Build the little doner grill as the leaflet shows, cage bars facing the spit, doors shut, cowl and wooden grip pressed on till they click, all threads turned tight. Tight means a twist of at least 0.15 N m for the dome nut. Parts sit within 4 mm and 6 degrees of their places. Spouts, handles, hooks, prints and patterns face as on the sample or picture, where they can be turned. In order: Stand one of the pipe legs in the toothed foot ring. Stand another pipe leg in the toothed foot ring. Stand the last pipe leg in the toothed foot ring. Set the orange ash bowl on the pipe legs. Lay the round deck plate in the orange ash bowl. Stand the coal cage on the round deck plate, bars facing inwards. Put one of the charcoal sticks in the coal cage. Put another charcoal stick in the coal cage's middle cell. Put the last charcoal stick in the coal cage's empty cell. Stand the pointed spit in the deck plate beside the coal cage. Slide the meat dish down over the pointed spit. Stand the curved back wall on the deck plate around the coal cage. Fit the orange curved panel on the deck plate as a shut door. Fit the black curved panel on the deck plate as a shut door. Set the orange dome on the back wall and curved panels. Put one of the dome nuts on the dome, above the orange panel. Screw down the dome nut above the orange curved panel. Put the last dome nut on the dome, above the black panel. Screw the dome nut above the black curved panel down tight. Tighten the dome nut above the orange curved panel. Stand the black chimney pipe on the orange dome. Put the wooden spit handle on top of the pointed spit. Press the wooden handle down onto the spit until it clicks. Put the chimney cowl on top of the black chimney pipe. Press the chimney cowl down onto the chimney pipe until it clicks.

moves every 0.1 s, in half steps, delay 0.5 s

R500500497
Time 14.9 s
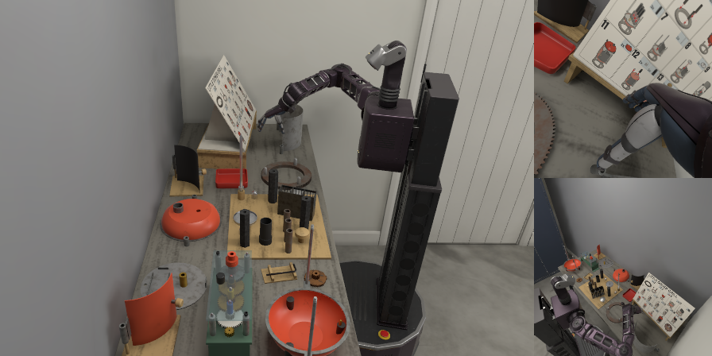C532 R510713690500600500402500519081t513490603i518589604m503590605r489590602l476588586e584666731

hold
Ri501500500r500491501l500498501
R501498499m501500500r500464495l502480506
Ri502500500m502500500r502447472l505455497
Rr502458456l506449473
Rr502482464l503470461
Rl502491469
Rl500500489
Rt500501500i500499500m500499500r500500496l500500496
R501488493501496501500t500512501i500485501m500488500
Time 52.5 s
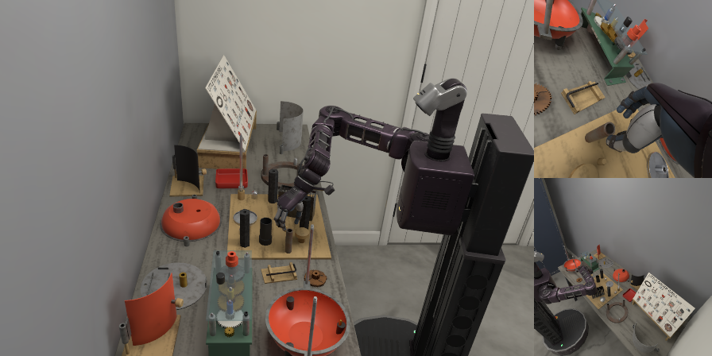C532 R523716533500600500415500447037t513515605i520564606m505564605r492533555l482533550e560665611

R503532497e497516497
R501528496e494516497
R500516497
R501506499
hold
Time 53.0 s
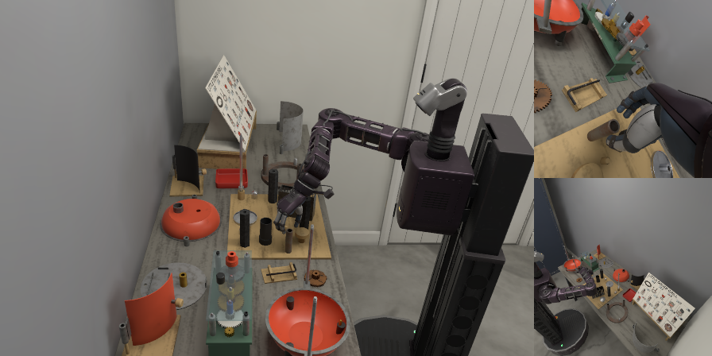C532 R523721533500600500415500448037t513515605i520564606m505564605r492533555l482533550e559668611

hold
Rt500505500i500493500m501495500
hold
Rt500505500i500493500m500495500
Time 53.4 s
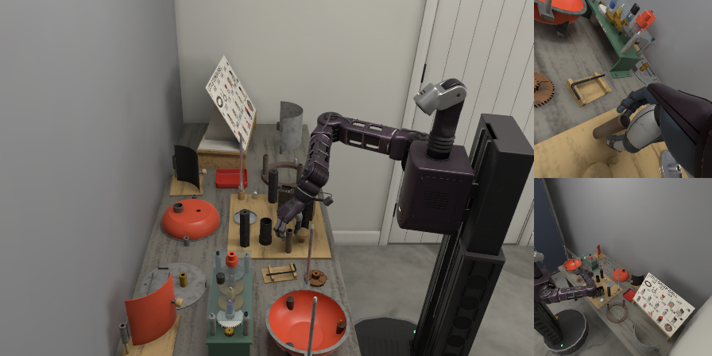C532 R523726533500600500415500448037t513515605i520564606m505564605r492533555l482533550e559671611

Rt500504500i500493500m500495500
Rt500504500i500493500m500495500
Rt500505500i500493499m500495500
Rt500505500i500492499m500494500
Rt500500499i500498500m500494500
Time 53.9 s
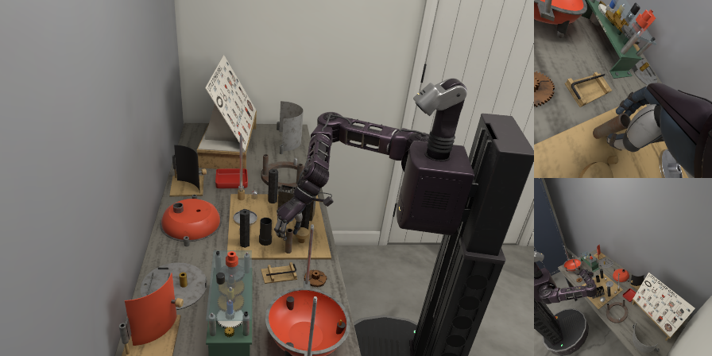C532 R523726533500600500415500448029t513518605i520559606m506560605r492533555l482533550e559671611

Rt500499499i499499499m500494499
Rt501506499i499496499m500499499
Rt501512498i499494498m500499499r500500499l500500499
Rt501514497i499493498m500498498r500500497l501500498
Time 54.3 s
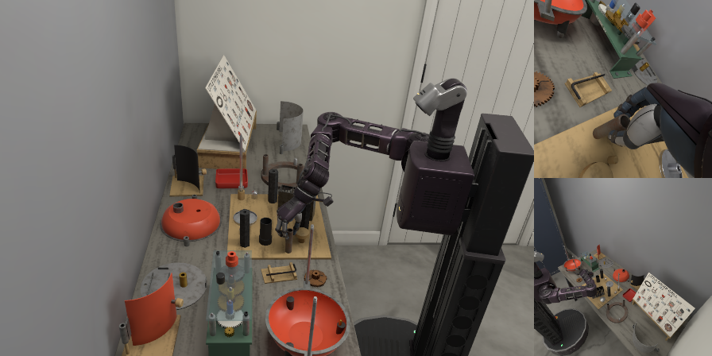C532 R523726533500600500415500448018t513522605i520552606m505555605r492533555l482533550e559671611

Rt501511497m499496498
Rr500500498l501500498
Rt502510498r500500498l500500498
hold
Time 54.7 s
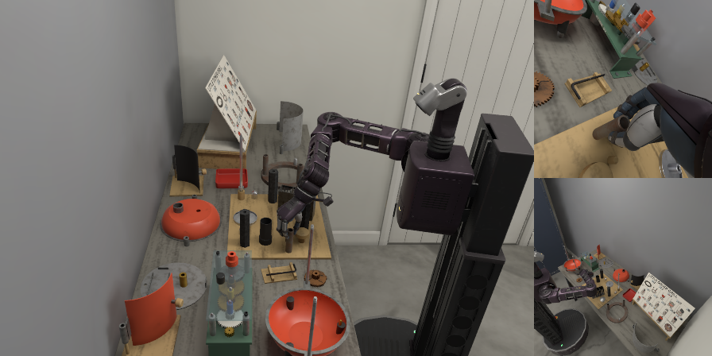C532 R523726533500600500415500448017t512521605i520550606m506550605r492533555l482533550e559671611

Rr500500498l500500498
R501496499
R500482497
R500468497r500501498l500501498
